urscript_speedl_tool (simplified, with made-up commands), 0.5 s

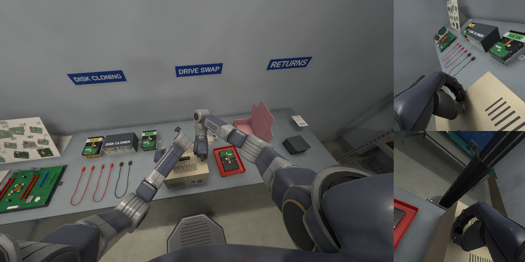R 39 684 354, 0 100 0, 0 0 -100, 12, tips 16 33 124, 23 58 124, 6 63 125, -10 41 63, -21 40 58. L -177 684 319, -1 100 0, 100 1 6, 14, tips 16 -36 124, 24 -62 125, 6 -66 126, -10 -40 66, -21 -39 59. Base. Head -10 52. Camera 1679, 0 79 61, 100 0 0

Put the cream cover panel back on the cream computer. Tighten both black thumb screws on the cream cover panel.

right: speedl(in_tool([0.001, 0.003, 0.001, -0.01, 0.01, 1.59]), a=5)
right: rq_move(254)
right: set_thumb([0.000, 0.002, -0.001])
right: set_index([0.000, 0.000, 0.000])
right: set_middle([0.001, -0.002, -0.001])
right: set_ring([0.000, 0.000, -0.007])
right: set_little([-0.001, 0.000, -0.006])
left: speedl(in_tool([-0.003, -0.001, 0.001, 0.00, 0.00, 1.59]), a=5)
left: rq_move(255)
left: set_thumb([0.000, -0.014, -0.006])
left: set_index([-0.003, 0.010, -0.004])
left: set_middle([-0.002, 0.009, -0.004])
left: set_ring([0.000, 0.000, -0.004])
left: set_little([0.002, -0.002, -0.005])
set_base([0.000, 0.000, 0.000])
set_head([0.00, 0.00])
